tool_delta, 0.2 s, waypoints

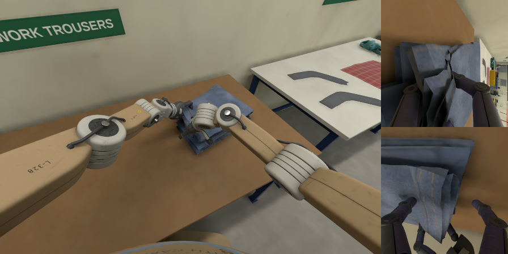R 11 542 453, -16 86 49, -84 14 -52, 108, tips 0 -62 146, 0 62 147. L -5 535 577, 51 59 62, 52 -79 32, 6, tips 0 14 145, 0 -9 143. Base. Head 3 49. Camera 1415, 0 75 66, 100 0 0

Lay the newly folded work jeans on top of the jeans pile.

R501502502499500501485t500507502i500500500 L500507497501501500494t500487494i500516493 B500500500
